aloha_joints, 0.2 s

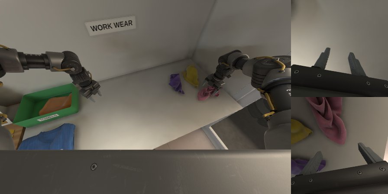R joints 85 36 -121 43 -62 20 -12, 611 -505 130, 0 -1 -100, -90 -43 0, 98. L joints 99 43 -124 103 -62 1 28, 499 342 180, -1 0 -100, 87 -50 0, 50. Torso joints 842. Base. Head 0 56. Camera 121 0 746, 56 0 -83, 0 -100 0
[1.728, 0.745, -2.163, 1.792, -1.076, 0.015, 0.490, 0.46, 1.477, 0.628, -2.106, 0.756, -1.087, 0.352, -0.203, 0.89, 0.842, 0.000, 0.000, 0.000, -0.001, 0.977]

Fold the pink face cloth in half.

[1.728, 0.745, -2.163, 1.792, -1.076, 0.015, 0.491, 0.46, 1.448, 0.643, -2.081, 0.814, -1.048, 0.263, -0.160, 0.87, 0.842, 0.000, 0.000, 0.000, 0.000, 0.976]
